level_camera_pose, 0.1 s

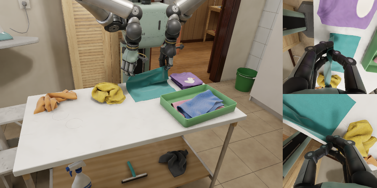R -46 459 988, -8 98 17, -52 10 -85, 0, tips 0 -1 142, 23 -1 143, 0 13 148, -23 0 143. L 155 460 1078, -6 99 12, 41 13 -90, 0, tips 0 4 143, 23 0 144, 0 -12 148, -23 0 144. Base. Camera 1374, 2 51 86, 100 -3 0
R489615497492598517448510415000t500500500i500500500m500500500r500500500 L539615519494599512541513410000t500500500i500500500m500500500r500500500 B500500500

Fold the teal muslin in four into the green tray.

R490617492492598516448510415000t500506497m500488495 L541617515493599515540516410000t500492496i500501500m500512496r500501500
